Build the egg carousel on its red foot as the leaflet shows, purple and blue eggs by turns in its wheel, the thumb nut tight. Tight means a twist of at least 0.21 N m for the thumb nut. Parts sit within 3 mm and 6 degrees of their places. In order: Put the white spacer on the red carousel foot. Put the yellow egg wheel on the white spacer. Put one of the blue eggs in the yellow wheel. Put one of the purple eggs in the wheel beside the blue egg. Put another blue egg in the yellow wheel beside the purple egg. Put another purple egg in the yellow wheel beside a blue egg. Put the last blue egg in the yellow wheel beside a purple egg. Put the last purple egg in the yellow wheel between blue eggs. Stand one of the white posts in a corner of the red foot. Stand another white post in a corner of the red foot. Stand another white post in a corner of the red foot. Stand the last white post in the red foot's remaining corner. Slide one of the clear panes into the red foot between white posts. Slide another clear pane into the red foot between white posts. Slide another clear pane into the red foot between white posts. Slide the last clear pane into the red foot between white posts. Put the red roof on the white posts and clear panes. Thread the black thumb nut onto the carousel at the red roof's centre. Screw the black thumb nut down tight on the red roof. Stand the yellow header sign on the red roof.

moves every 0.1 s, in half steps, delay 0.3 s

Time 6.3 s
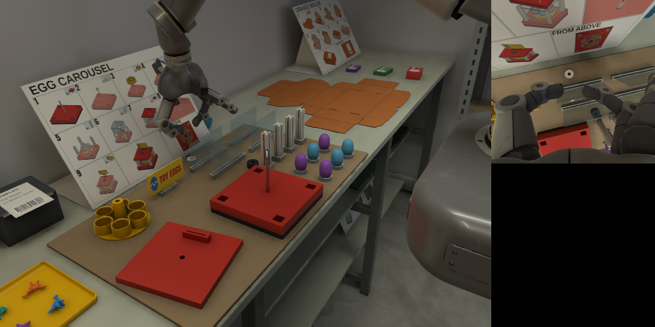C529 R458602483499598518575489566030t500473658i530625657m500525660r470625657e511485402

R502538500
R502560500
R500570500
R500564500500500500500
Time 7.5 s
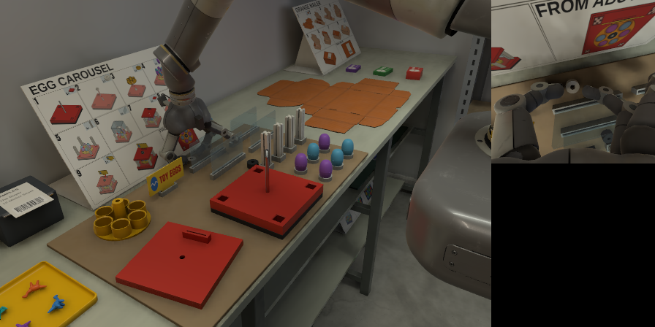C529 R458624483499598518575489565030t500473658i530625657m500525660r470625657e507499406

hold
Rt500504500m500495500
Rt500504499m500495500
Rm500495500
Rt500503500m500495500
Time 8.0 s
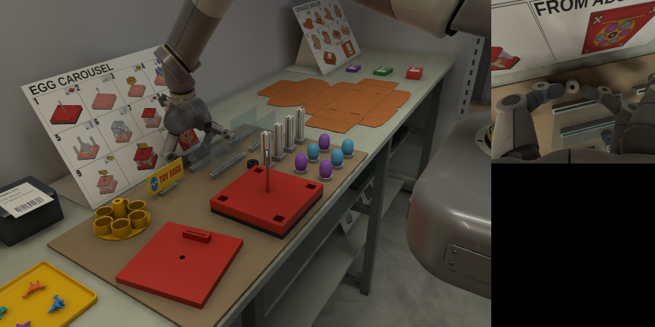C529 R458624483499598518575489565024t500475658i530625657m500522660r470625657e507499406

Rt500503500m500495500
Rt500499500m500499500
Rt500501499i500497502m500497498r500497502
Rt500502498i500493506m500495497r500493506
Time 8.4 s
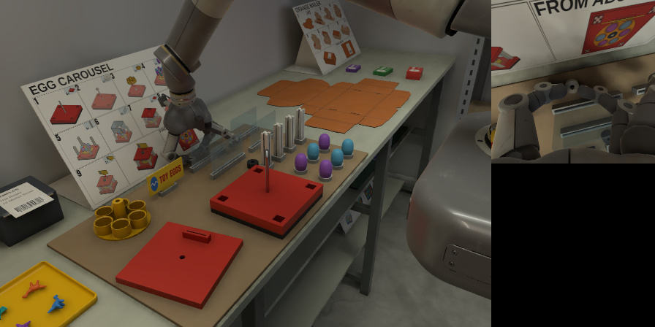C529 R458624483499598518575489565015t500478658i530625657m500517660r470625657e507499406

R500496500i500493506r500493506
R500488500t500504498i500492506m500494497r500492506
R500472500i500492506r500492506
R500452500i500492506r500492506
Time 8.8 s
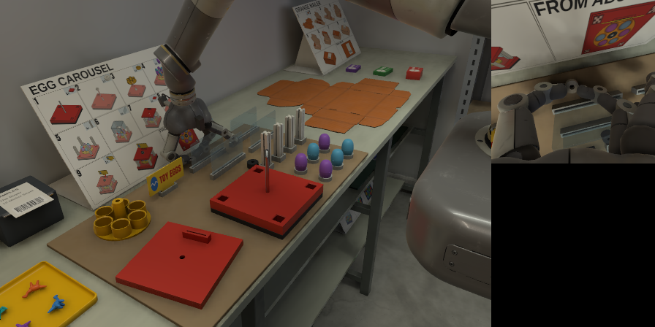C529 R458624483499598518575489565015t500478658i530622659m500516660r470622659e507499406

R498426500i500492505r500492505
R500400498i500492505r500492505
R504384496498490498500i500493504r500493504
R507378492496472496500i500493504r500493504
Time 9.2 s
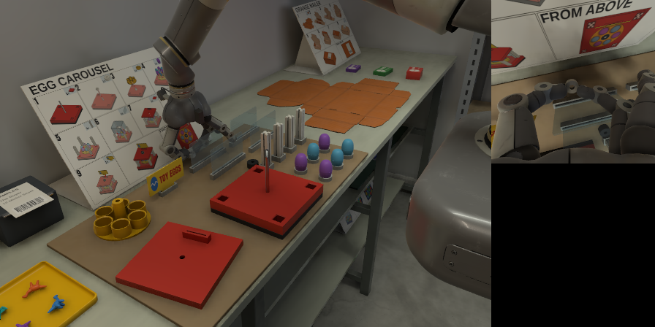C529 R458618483499598518575489565015t500478658i530612667m500516660r470612667e508494405

R523390477494452494500
R543412455492438495500
R560440438492430496500
R566470428494428498500e581422489
